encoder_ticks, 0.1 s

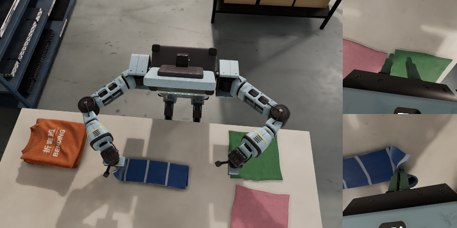R joints 113 52 -86 91 -92 92 -141, 546 -326 923, -2 0 -100, 0 -100 0, 4. L joints 128 53 -101 101 97 -87 -43, 512 296 960, -1 -1 -100, -100 0 1, 34. Torso joints 406. Base. Camera 945 60 2418, -45 -7 -89, -10 99 -3
3338,2637,1065,3083,1006,3095,443,4,3509,2656,903,3199,3153,1053,1558,34,406,0,0,2048

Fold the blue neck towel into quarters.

3357,2620,1066,3095,1017,3109,475,0,3507,2656,902,3199,3152,1054,1558,34,407,0,0,2048
